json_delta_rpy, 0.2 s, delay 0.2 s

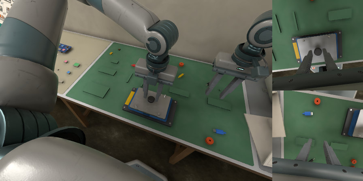R 539 -94 104, 0 0 -100, -12 99 0, 43. L 419 129 79, 0 0 -100, 13 -99 0, 38. Base. Camera 121 36 512, 54 30 -79, 48 -88 0

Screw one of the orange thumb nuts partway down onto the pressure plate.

{"right": {"position": {"x": 1.0, "y": 3.3, "z": 0.3}}, "left": {"position": {"x": 35.4, "y": 27.5, "z": 1.1}, "rotation": {"roll": 0.0, "pitch": 0.0, "yaw": 6.8}, "grip": 0.34}}
